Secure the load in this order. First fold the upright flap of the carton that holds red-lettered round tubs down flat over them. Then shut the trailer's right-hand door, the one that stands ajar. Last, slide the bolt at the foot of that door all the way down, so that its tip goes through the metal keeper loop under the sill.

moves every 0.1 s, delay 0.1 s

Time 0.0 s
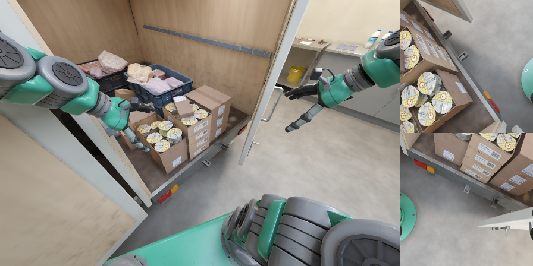C545 R576569345460583538533474591126t500425646i512574647m488574647e581509260 L456581336542583538510537408126t500575645i512426647m488426647e418508248

hold
R493501507499499500500t500506500i500494500m500494500
R483503518499497500500t500512500i500489500m500489500
R472505529498495500500i500489500m500489500
R465506536497494500500t500510499i500489499m500490499
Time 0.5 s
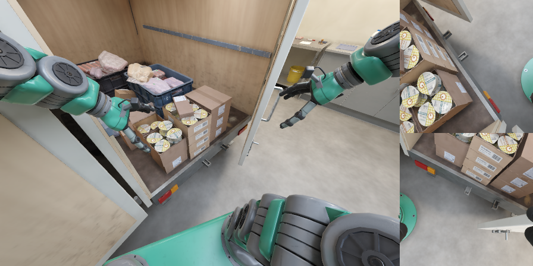C545 R571570350459584536530475592115t500433646i512566647m488566647e580508264 L456580336542583538510537408126t500575645i512426647m488426647e418508248

R461506540497494500500t500507500i500489500m500489500
R460506541498494500500t500506500i500489500m500489500
R460505540498494500500t500505500i500488500m500488500
R460506541498494500500t500506500i500489500m500489500
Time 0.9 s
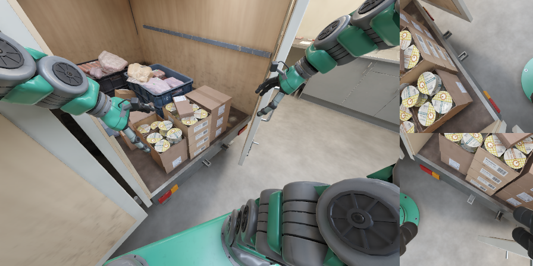C545 R555572366456586528522480596094t500442646i512553647m488553647e576505282 L456580336542583538510537408126t500575645i512426647m488426647e418508248

R460506541498494500500t500507500i500489500m500489500
R461505540499494500500t500508500i500488500m500488500
R461507539499495500500t500509500i500488500m500488500
R459508539498495501500t500509500i500488500m500488500
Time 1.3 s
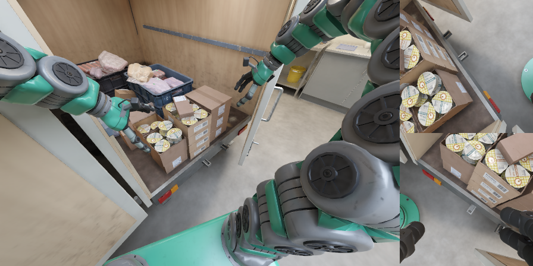C545 R541574380455587521514483598076t500449646i512542647m488542647e568505303 L456580336541583538510537408126t500575645i512426647m488426647e418508248

R458507538498496501500t500509500i500488500m500488500
R458508537499497501500t500509500i500488500m500488500
R457510535499499502500t500510500i500487500m500487500
R457510535499500503500t500512500i500488500m500488500
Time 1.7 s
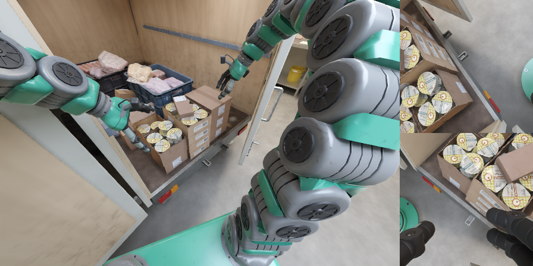C545 R521578398454587515507487599048t500461646i512526647m488526647e559507323 L456580336541583538510537408126t500575645i512426647m488426647e418508248

R456510533499500503500t500512500i500494500m500494500
R455512531499501503500t500513500i500495500m500495500
R455512530500502503500t500513500
R455512530500503503500t500504499i500495499m500495499
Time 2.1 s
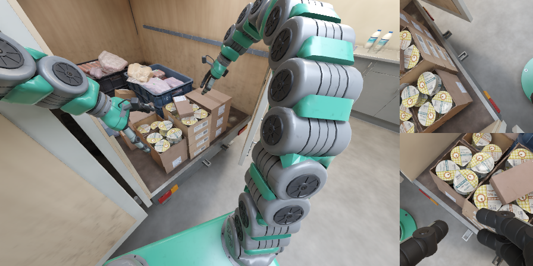C545 R503583411451586512508490599025t500475646i512517647m488518647e548512339 L456580336542583538510537408126t500575645i512426647m488426647e418508248

R455513529500504504500t500511495i500490496m500490496
R453513528500505504500t500502499i500499499m500499499
R453515527501506505500t500508498i500497499m500496499
R453515525501507505500t500510497i500495498m500495498
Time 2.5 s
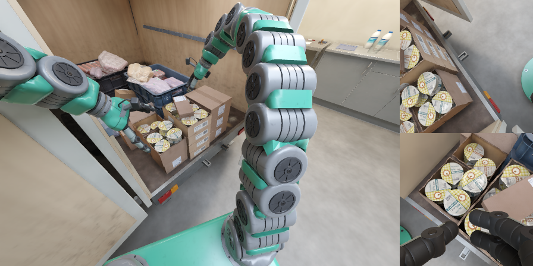C545 R486588421448584513512492599010t500484643i512511645m488511645e536519351 L456580336542583538510537408126t500575645i512426647m488426647e418508248

R453514524501508505500t500497501i500504501m500503501
R452515524501508505500t500496503i500505502m500505502
R452516523500508505500
R452516523501508506500
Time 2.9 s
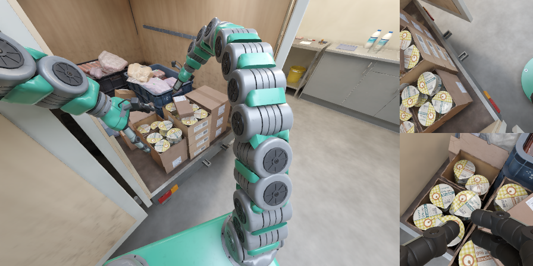C545 R463595432444581519523493597013t500484645i512514646m488513646e524526360 L456580336542583538510537408126t500575645i512426647m488426647e418508248

R453516524501508506500
R453515524501508505500m500501500
R452514524501509505500
R452517523500509505500
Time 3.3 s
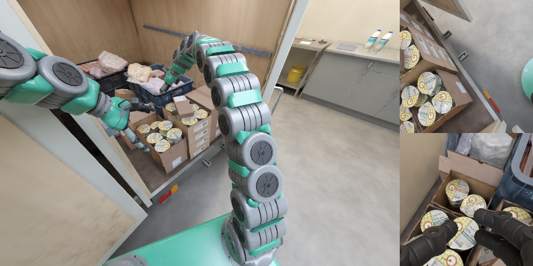C545 R442602442441577524533496594016t500483646i512515647m488515647e511535367 L456580336542583538510537408126t500575645i512426647m488426647e418508248

R453515524501508506500
R453514525501508506500
R457515522501508505500
R462512520501507505500
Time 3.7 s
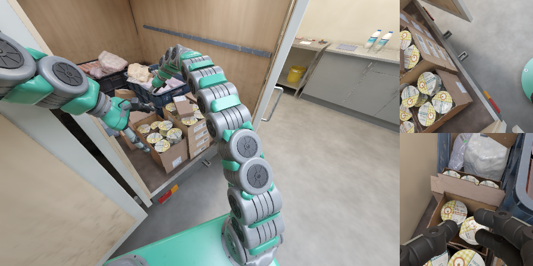C545 R422608451439573530543499590016t500483646i512515647m488516647e497547374 L456580336542583538510537408126t500575645i512426647m488426647e418508248

R475508514
R490502507501503502500
hold
R502499501
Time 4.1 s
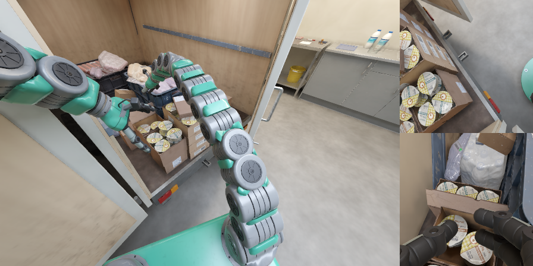C545 R413611455438571533548500588016t500483646i512515647m488516647e489556378 L456580336542583538510537408126t500575645i512426647m488426647e418508248

hold
hold
hold
R501500501
hold
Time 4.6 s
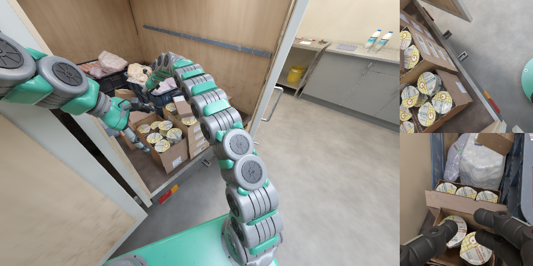C545 R414611456438571534548500588016t500483646i512515647m488516647e490556378 L456580336542583538510537408126t500575645i512426647m488426647e418508248

hold
R500500501
hold
R498503501
R488512505502503502500
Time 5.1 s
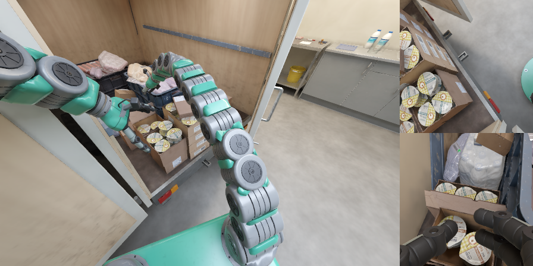C545 R414611456438571534548500588016t500483646i512515647m488516647e490556378 L456580336542583538510537408126t500575645i512426647m488426647e418508248

R477523510504506505500
R468532513505509507500
R463536516506510507500
R460538516506511508500
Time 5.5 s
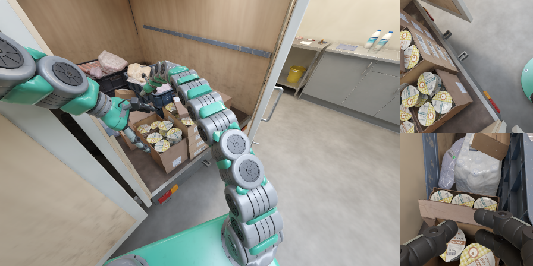C545 R406620460437566541554500584016t500483646i512516647m488516647e484563379 L456580336542583538510537408126t500575645i512426647m488426647e418508248

R461539518506511508500
R461537519507510508500
R463534520506508507500
R470527519505505506500
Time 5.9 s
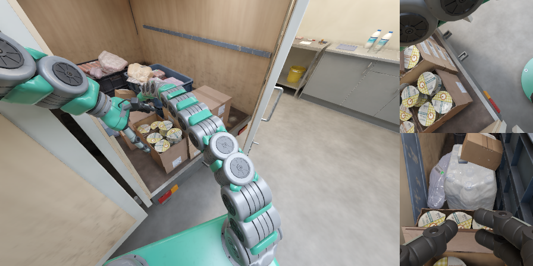C545 R390635467438556554566500575016t500483646i512516647m488516647e471582380 L456580336542583538510537408126t500575645i512426647m488426647e418508248

R477520517504502504500
R484517516504501503500
R490520509
R499523504500501500500
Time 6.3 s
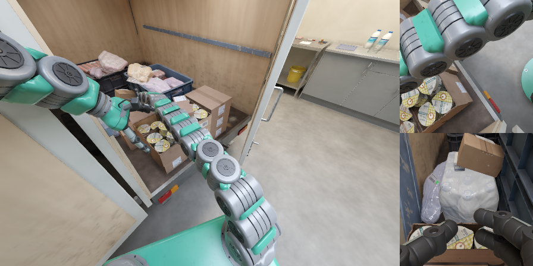C545 R380644474437550559568500573016t500483646i512516647m488516647e462602383 L456580336542583538510537408126t500575645i512426647m488426647e418508248

R506515494497501497500
R514512486494500493500
R519509481492500491500
R520513480490500490500
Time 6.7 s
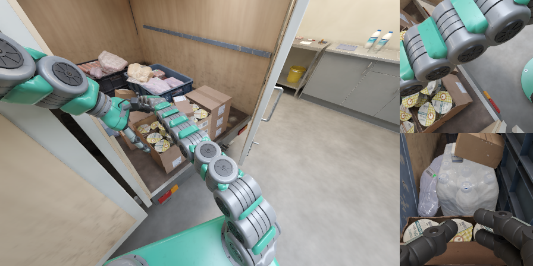C545 R382652473439555558569500572016t500483646i512516647m488516647e462603383 L456580336542583538510537408126t500575645i512426647m488426647e418508248

R519517480489500489500
R519519481489500488500
R519524482489500488500
R517528483489500489500
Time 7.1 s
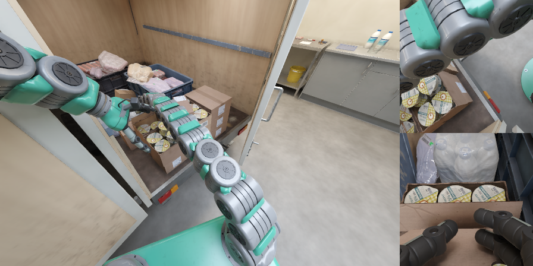C545 R390658464448570549569500572016t500483646i512516647m488516647e462594380 L456580336542583538510537408126t500575645i512426647m488426647e418508248

R513529486491500492500
R509527490495500495500
R506521495498500497500
R503516497
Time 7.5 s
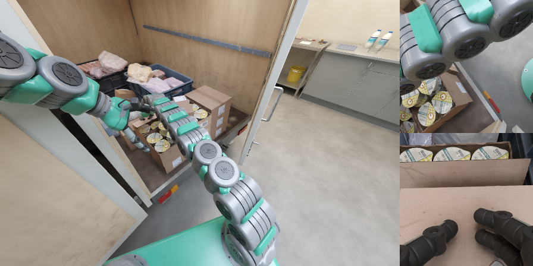C545 R396670458457581541569500572016t500483646i512516647m488516647e462597381 L456580336542583538510537408126t500575645i512426647m488426647e418508248

R502509499
hold
hold
R505486495
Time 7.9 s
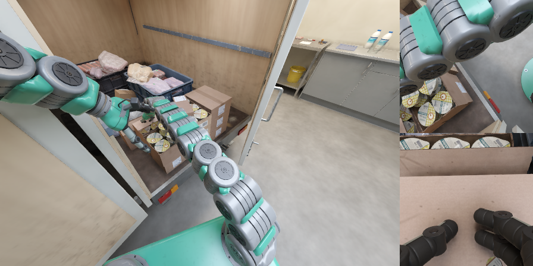C545 R397674458458581541569500572016t500483646i512516647m488515646e462598381 L456580336542583538510537408126t500575645i512426647m488426647e418508248

R511468490
R519454485499499500500
R525452483499498500500t500498500i500503500m500502500
R535457481499496499500t500492500i500508500m500508500
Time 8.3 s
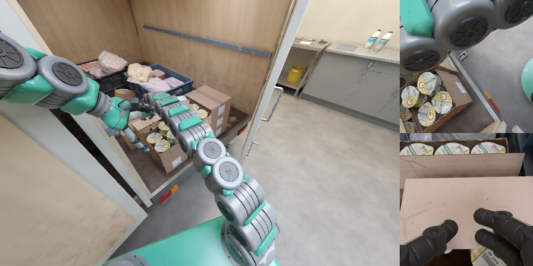C545 R401663454458581540569500573016t500483646i512516647m488516647e465585378 L456580336542583538510537408126t500575645i512426647m488426647e418508248

R542460480499494499500t500487500i500513500m500513500
R547463480499492499500t500487500i500513500m500513500
R550465479499491499500
R553468478498491499500m500505500
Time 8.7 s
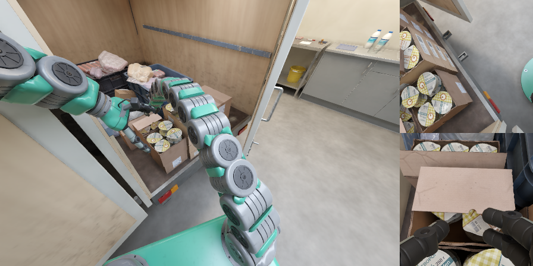C545 R417646446455581537563499578037t500472646i512526647m488526647e480563372 L456580336542583538510537408126t500575645i512426647m488426647e418508248

R553468477498491499500
R553466478499491499500
R553468477499491498500
R553466479499491498500
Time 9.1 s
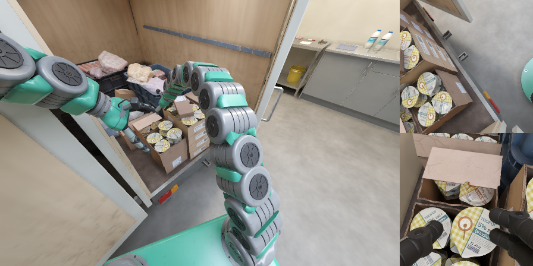C545 R439633436451582531553500585046t500468646i512531647m488531647e502547367 L456580336542583538510537408126t500575645i512426647m488426647e418508248

R552468478498491499500
R553469478498491499500
R555468478499491499500
R556473479499491499500
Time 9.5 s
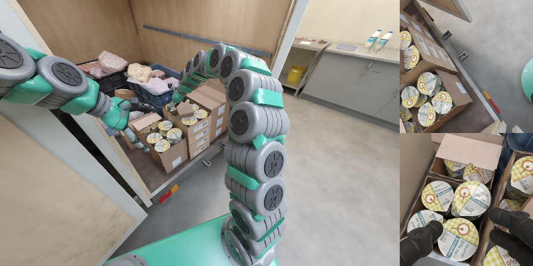C545 R460620427449582525542499591046t500468646i512531647m488531647e524536360 L456580336542583538510537408126t500575645i512426647m488426647e418508248

R558479478498492498500
R561485479498493498500
R562490478498493499500
R563495480499494499500
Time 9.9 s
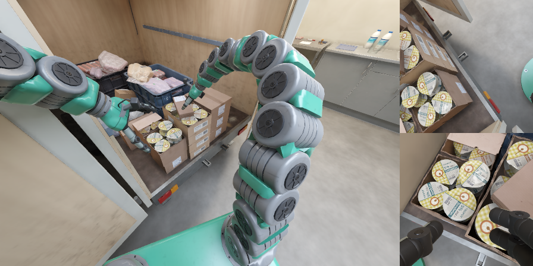C545 R483611417448583518532499595046t500468646i512531647m488531647e544529351 L456580336542583538510537408126t500575645i512426647m488426647e418508248

R564502481499495498500
R564509482499495498500
R562514482499496499500
R561518483499497499500
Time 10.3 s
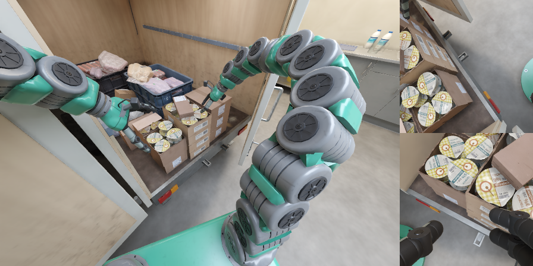C545 R509611409448584515525499597046t500468646i512531647m488531647e565529344 L456580336542583538510537408126t500575645i512426647m488426647e418508248

R561522483
R561524484499498498500
R560524485
R560524485500498498500
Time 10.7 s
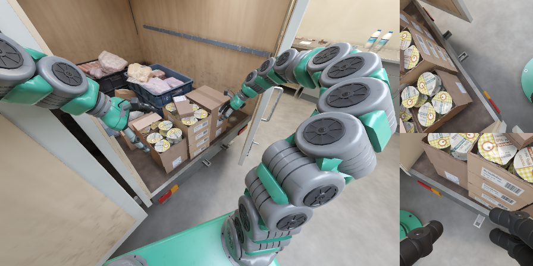C545 R533619402448584513522499598046t500468646i512531647m488531647e583535337 L456580336542583538510537408126t500575645i512426647m488426647e418508248

R559524485
R559525485500498498500
R559525485
R559524484
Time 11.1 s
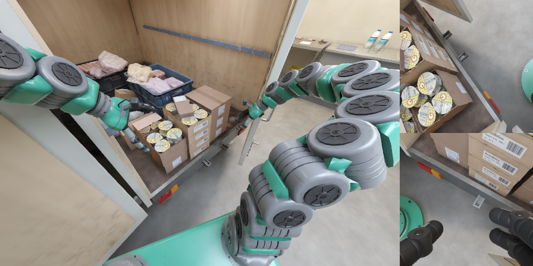C545 R557630396448585512520498598046t500468646i512531647m488531647e599542331 L456580336542583538510537408126t500575645i512426647m488426647e418508248

R559524485499499499500
R559526487500499499500
R557527489e525518498
R557529494501502500500e524517504
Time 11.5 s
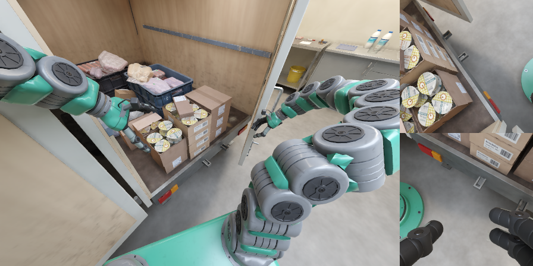C545 R582640390448585511518498598046t500468646i512531647m488531647e612551326 L456580336542583538510537408126t500575645i512426647m488426647e418508248

R555532502502504502500e524524510
R551536513503508505500e523536514
R547537522504511507500
R536535526504512508500
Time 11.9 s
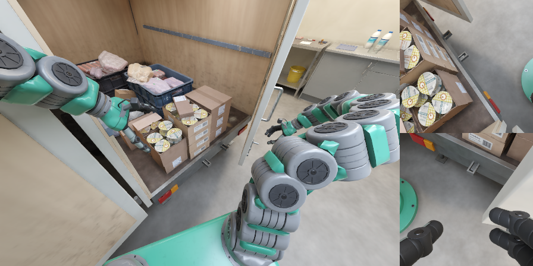C545 R605653390445582516524497597046t500468646i512531647m488531647e622562329 L456580336542583538510537408126t500575645i512426647m488426647e418508248

R526531529504513508500e509537523
R519528532504513508500e513532523
R515529537505515509500e516532522
R514530541506516510500e516536521
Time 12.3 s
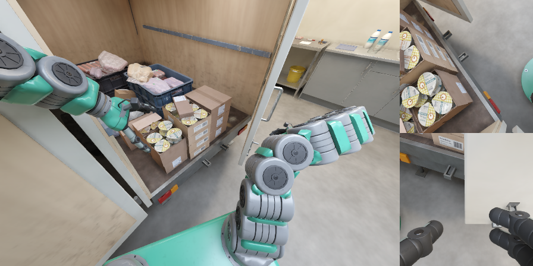C545 R617665401440574530541496591046t500468646i512531647m488531647e627578339 L456580336542583538510537408126t500575645i512426647m488426647e418508248

R513531543506517511500e513542521
R512531543506517511500e509545520
R511528540506517511500e507542517
R510524536505515510500e504538515
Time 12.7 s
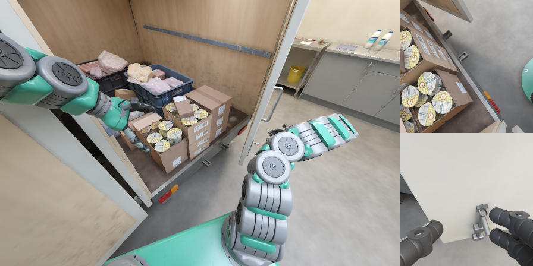C545 R623678418438561549560498580046t500468646i512531647m488531647e632595348 L456580336542583538510537408126t500575645i512426647m488426647e418508248

R506516523503510506500
R501507511
hold
hold
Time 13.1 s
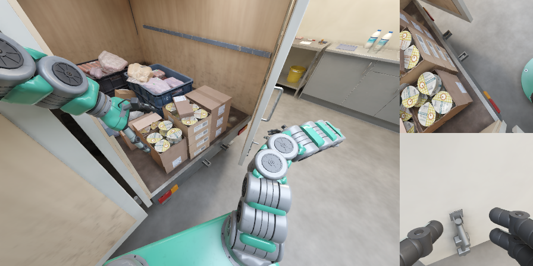C545 R626684428440553560571500571046t500468646i512531647m488531647e634606353 L456580336542583538510537408126t500575645i512426647m488426647e418508248

hold
hold
R498500500
hold
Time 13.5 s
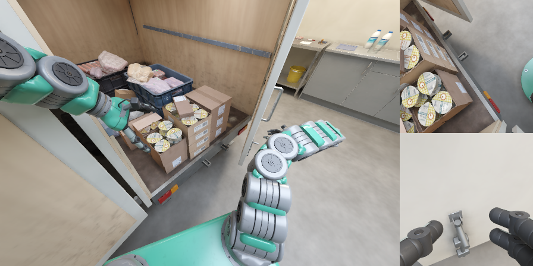C545 R626684428440553560571500570046t500468646i512531647m488531647e633606353 L456580336542583538510537408126t500575645i512426647m488426647e418508248

hold
hold
R485505505t500506500i500495500m500495500
R470510509
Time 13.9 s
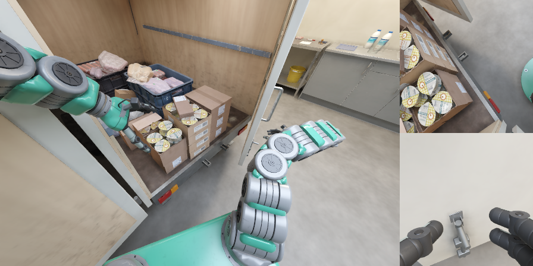C545 R625684428440553560571500570046t500468646i512531647m488531647e633605353 L456580336542583538510537408126t500575645i512426647m488426647e418508248

R464510511500501500500t500506500i500495500m500495500
R468506511500502500500t500506500i500495500m500495500
R470502512t500506500i500495500m500495500
R473500512500502500500t500506500i500495500m500495500
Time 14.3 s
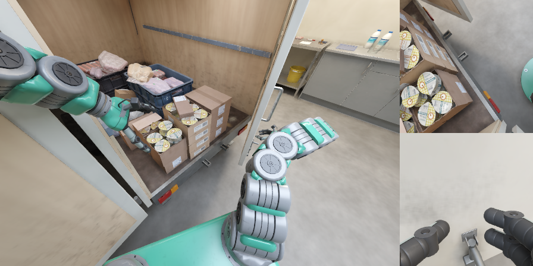C545 R611688433441553561572500569032t500475646i512525647m488525647e628605355 L456580336542583538510537408126t500575645i512426647m488426647e418508248

R469500514t500506500i500495500m500495500
R463500518t500505500i500495500m500495500
R462501521500501500500t500505500i500495500m500495500
R460500521t500505500i500495500m500495500
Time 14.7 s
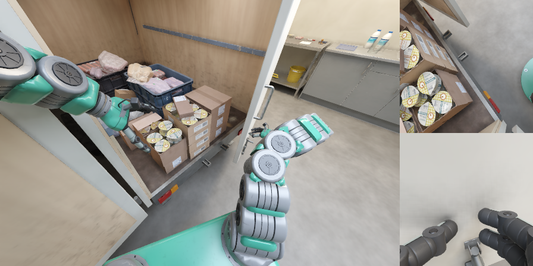C545 R598688439442553562573500568018t500483645i512519647m488519647e621603358 L456580336542583538510537408126t500575645i512426647m488426647e418508248

R460500523500501500500t500505500i500494500m500495500
R460500524500502500500t500504500i500494500m500495500
R463499524t500504500i500494500m500495500
R465499524501502499500t500504500i500494500m500495500
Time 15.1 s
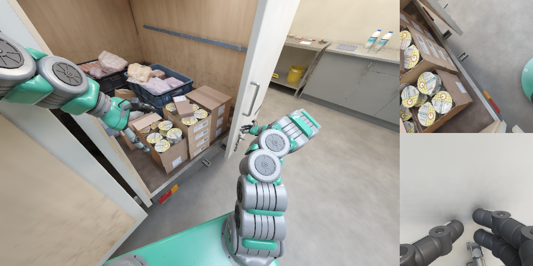C545 R581688449443553563574501567007t500489645i512514647m488514647e611602365 L456580336542583538510537408126t500575645i512426647m488426647e418508248

R469499523501502499500t500504500i500494500m500495500
R472499520500502500500t500504500i500494500m500495500
R479500517i500495499m500495500
R484500515t500501500i500498499m500499500
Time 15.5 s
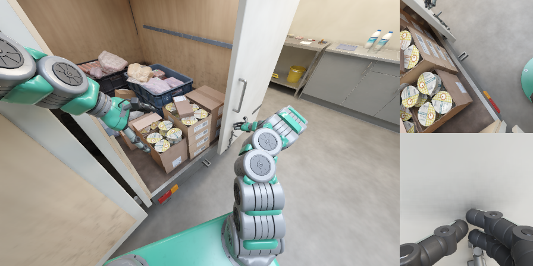C545 R569688457444553564576500565000t500494645i512507647m488508647e600602372 L456580336542583538510537408126t500575645i512426647m488426647e418508248

R487500512500501500500t500507497i500494497m500494497
R488500510t500516492i500487494m500488494
R492500506t500524485i500480490m500481490
Rt500518489i500485493m500486493
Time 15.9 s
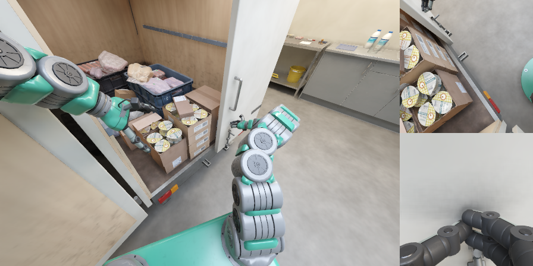C545 R565688462445553565577500564000t500498644i512503645m488504645e594603376 L456580336542583538510537408126t500575645i512426647m488426647e418508248

Rt500510494i500490496m500492496
R496500501t500503498i500496499m500498499 L500500500
R497502500501500500500t500497501i500501501m500502501
R503511494503500502500m500502501
R510524488505499504500t500499500i500501501
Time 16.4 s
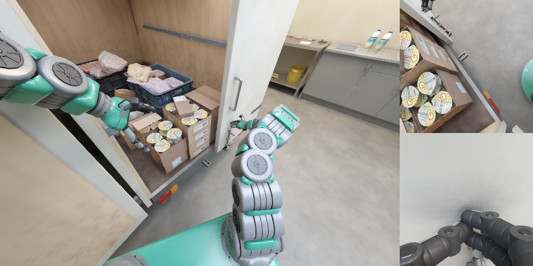C545 R565688462446553565577500564000t500497644i512503645m488504645e594603376 L456580336542583538510537408126t500575645i512426647m488426647e418508248

R514537486505499504500e511539497 L500500500
R511542489503500503500e509540503
R505539494e501535506
R501532497501500501500
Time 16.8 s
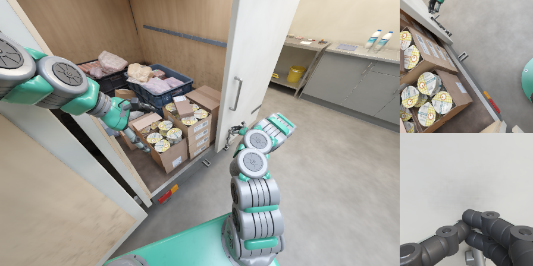C545 R569701458443546568576500564000t500496644i512504646m488505646e597617375 L456580336542583538510537408126t500575645i512426647m488426647e418508248

R500525500
R501523500
R500524500
R499527499
